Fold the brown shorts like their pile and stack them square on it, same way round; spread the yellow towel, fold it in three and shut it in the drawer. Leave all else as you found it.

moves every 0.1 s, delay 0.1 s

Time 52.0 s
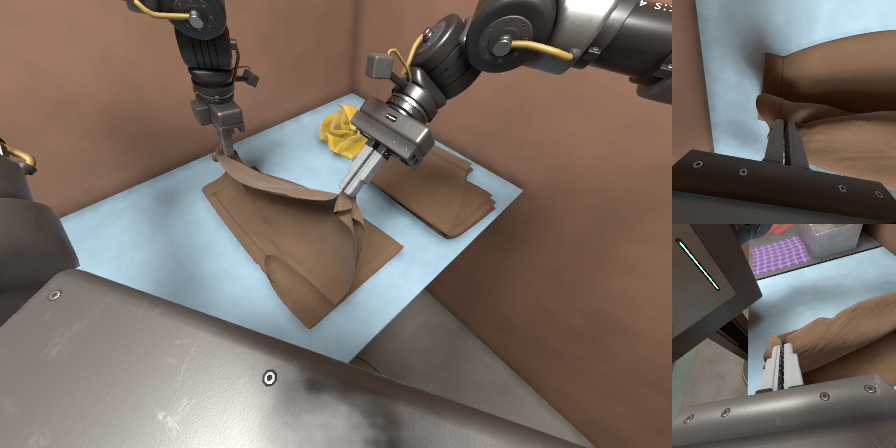C554 R505571316439562451437500577004e597524303 L438592367480598499563513423004e406502331 E517554

R519521516496500504500 L511512510498499505500
R517522515497500504500 L510512509498499505500
R517522514497500504500 L510513509497499505500
R517523513497500504500 L510513508497499505500
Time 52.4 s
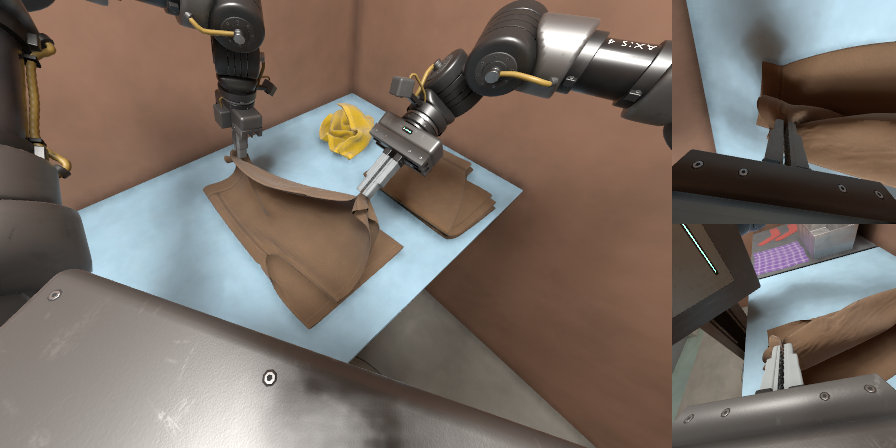C554 R513579323436556447437500577004e599529303 L443597371473596496563514424004e418505337 E517554

R516523512497500504500 L509514507498500505500
R514524511496500504500 L508514506498500505500
R512524510496500504500 L507514506497499505500
R511524510497500504500 L507514506497499506500
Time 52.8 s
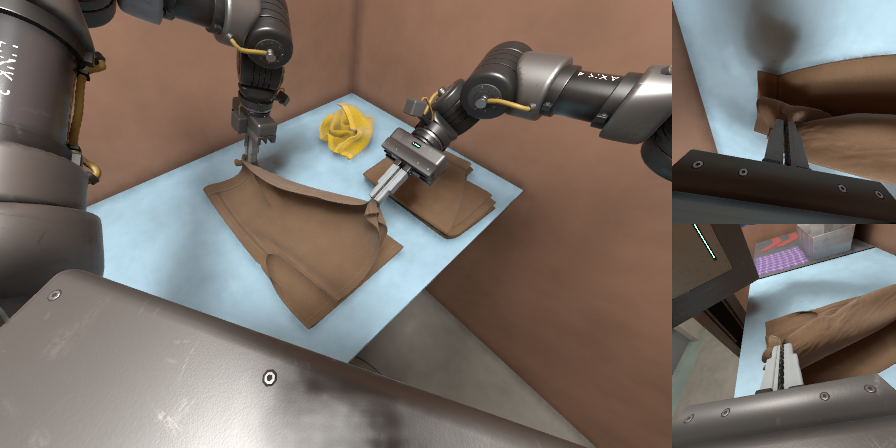C554 R519589328433549445437500577004e599535305 L447603374466594492563516424004e429510342 E517554

R510525509497500504500 L507514505498499506500
R510525507497500504500 L506514504498499505500
R508525506497500504500 L504514504497499505500
R506524505497500504500 L503514503497499505500
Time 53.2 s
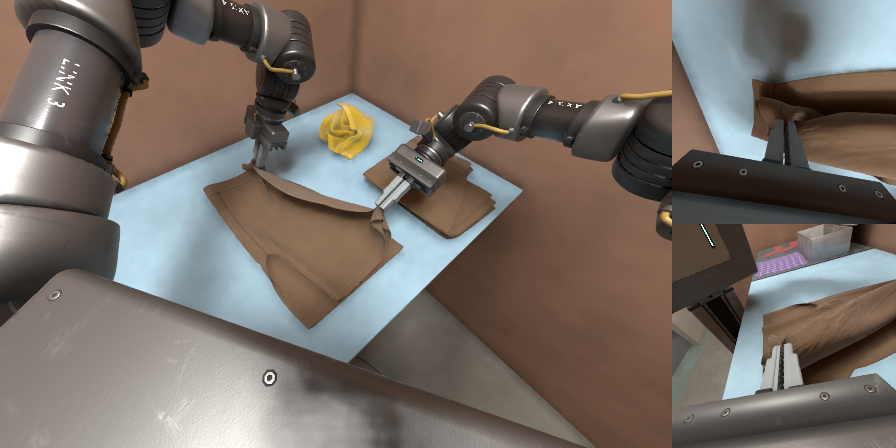C554 R523599331430543443437500577004e597542307 L449609376459590487563517424004e440516345 E517554

R504523504497500504500 L503513502498499505500
R504521503497500504500 L503511502498500504500
R503518502497500503500 L502510501498500504500e519511501
R502516501498500503500 L501509501498499504500
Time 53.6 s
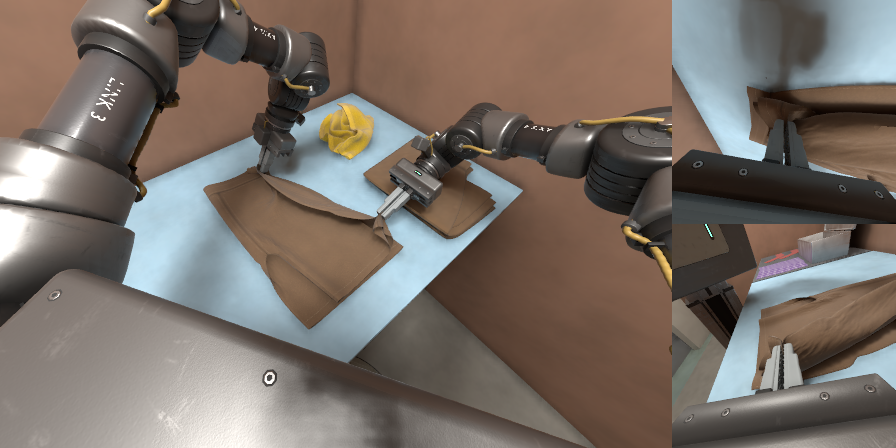C554 R525609333428535440436500577004e594552308 L450615378453587483562519424004e451523347 E517554

R500514500498500502500 L500508500499499503500
R500511500498501502500 L500506500499499502500
R500506500
L500501500500500501500
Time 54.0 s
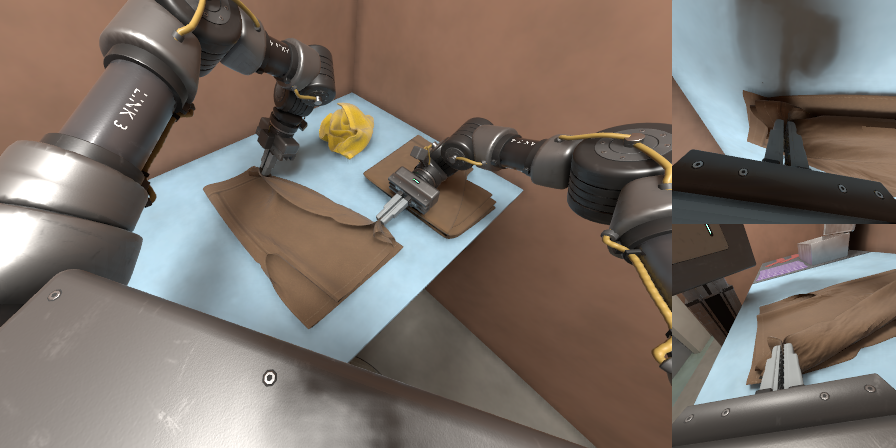C554 R525613333427532440437500578004e592555309 L451617378451585481563519424004e454526347 E517554

hold
hold
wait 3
R499500500 L498500500
R498500500
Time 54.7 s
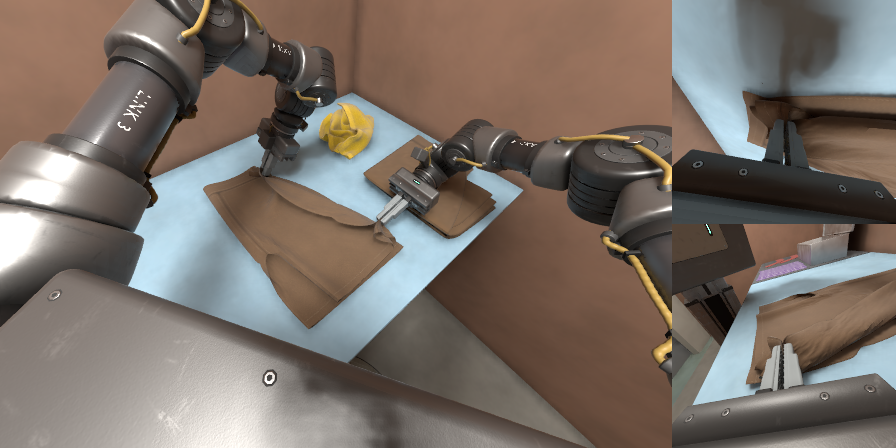C554 R525614333426532440437500578004e593556308 L451617378450585481562520424004e455526347 E517554

L498500500
hold
hold
hold
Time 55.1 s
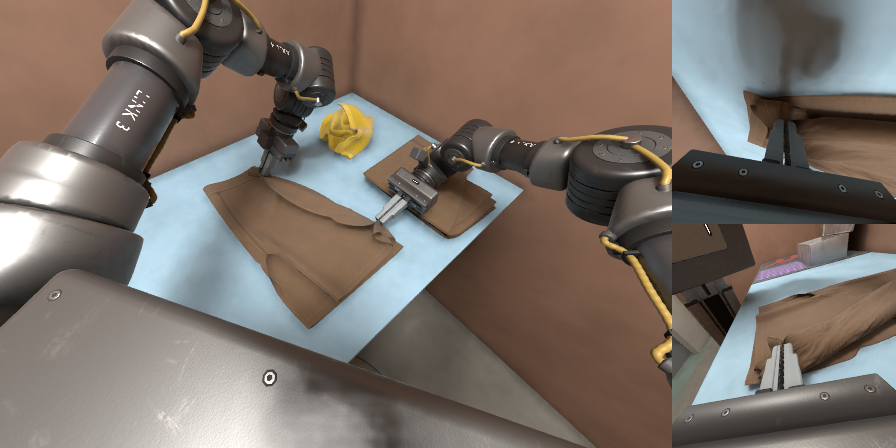C554 R525614333426532440437500578004e592556309 L450617378450585481562520424004e454526347 E517554

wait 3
R494491495501499499500 L496495497501501499500
R489481491502499498500 L492489493501501497500
R489473490503500497500 L491484493502501495500
R492471492503500496500 L493483495502501495500
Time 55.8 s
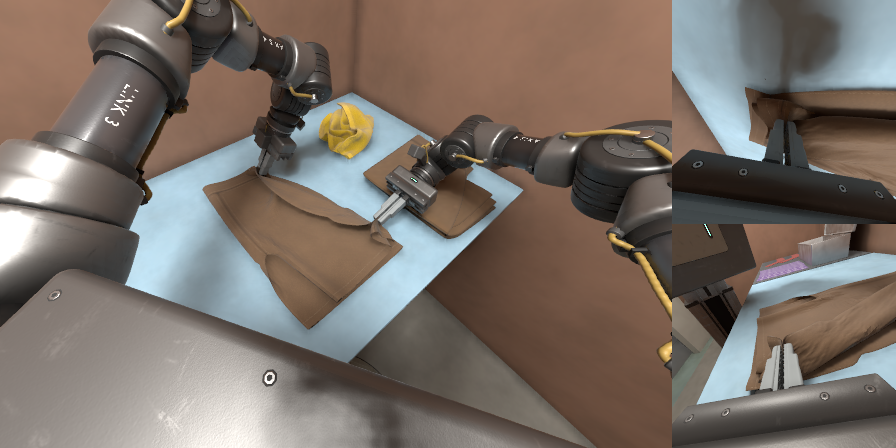C554 R523610332427533440436500577004e593553308 L448615376451586482562520424004e450523347 E517554

R493470494503500496500 L496483496502501495500
R493470494503500497500 L497483496502501495500
R491469492503500497500 L494482495503501495500
R488469490503500497500 L493482494503501495500
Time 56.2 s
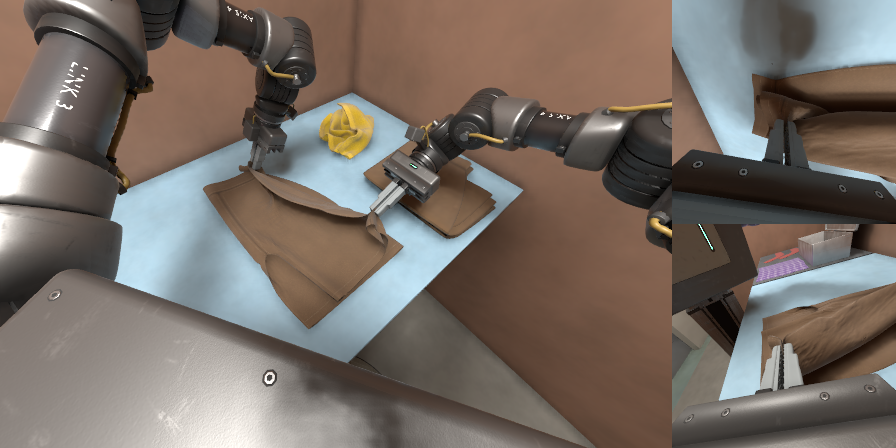C554 R519598329429540442437500577004e598545306 L446608375458590486562517424004e440516345 E517554

R486469488503500496500 L491482493503501495500
R485471488503500496500 L491483492502501495500
R484471487503500497500 L490483492502501495500
R482472485503500497500 L489483492502500495500
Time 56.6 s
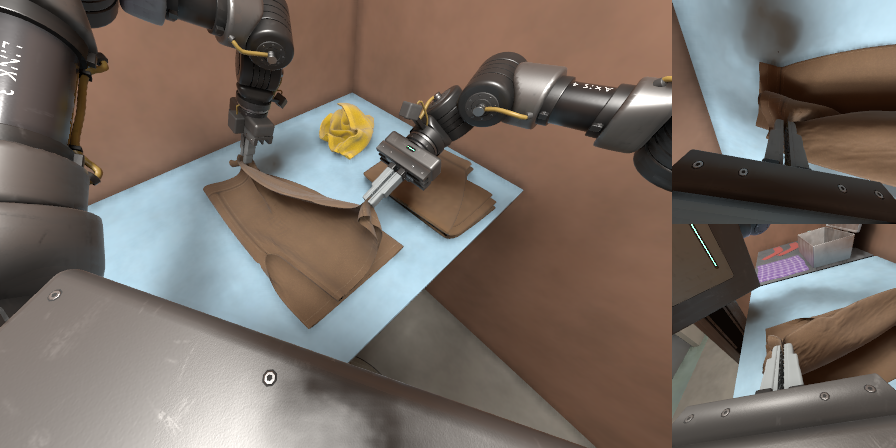C554 R514586325431546444437500577004e600537305 L443601372465593490562516424004e429509341 E517554

R481472484503500497500 L488484491503500495500e471485486
R479473482503500496500 L488484489503501495500
R477475481503500496500 L487485488502501495500
R476477480503500497500 L486486488502501495500
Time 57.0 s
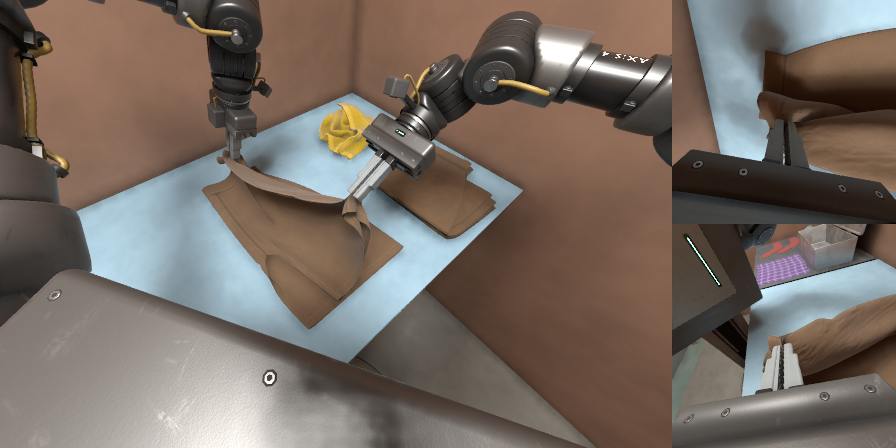C554 R506575318434552446437500577004e600532304 L439595369471596494563514424004e416504336 E517554

R475478479502500497500 L485487488502501495500
R474479478503500497500 L484488487503501495500
R473480477503500496500 L484489487503500495500
R472482477503500496500 L483489486502500495500
